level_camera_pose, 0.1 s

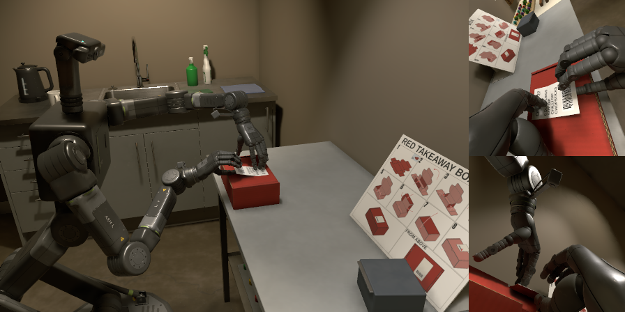R -12 564 1202, 92 34 19, 35 -94 -2, 25, tips 15 23 124, 21 63 125, 4 64 126, -13 63 121, -28 66 109. L 29 576 1275, -6 99 9, -57 -10 81, 96, tips 15 12 123, 20 -102 125, 4 -105 125, -13 -106 121, -28 -104 102. Base. Camera 1530, -1 40 92, 100 3 0
R497641550592534519535406498025t500500500i500500500m500500500r500500500l500500500 L507644569494599509443490581096t500500500i500500500m500500500r500500500l500500500 B500500500

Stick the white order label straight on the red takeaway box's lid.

R493641550592535519536407498022t501502501 L507646569491599511443486581096i500495498m498494500
